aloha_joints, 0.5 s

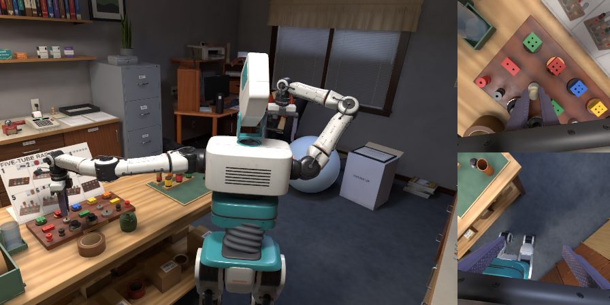R joints 148 35 -108 102 -41 99 -117, 341 -150 406, 0 0 -100, 0 -100 0, 128. L joints 93 116 -98 54 -88 85 -137, 51 801 87, 0 0 -100, 96 27 0, 21. Torso joints 378. Base. Camera -1086 44 884, 93 3 -37, 5 -100 5
[1.626, 2.029, -1.719, 0.942, -1.536, 1.480, -2.387, 0.16, 2.588, 0.617, -1.889, 1.778, -0.723, 1.725, -2.050, 1.00, 0.378, 0.000, 0.000, 0.000]

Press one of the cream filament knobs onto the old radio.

[1.636, 2.031, -1.743, 0.946, -1.530, 1.461, -2.376, 0.00, 2.588, 0.616, -1.889, 1.778, -0.723, 1.725, -2.049, 1.00, 0.378, 0.000, 0.000, 0.000]
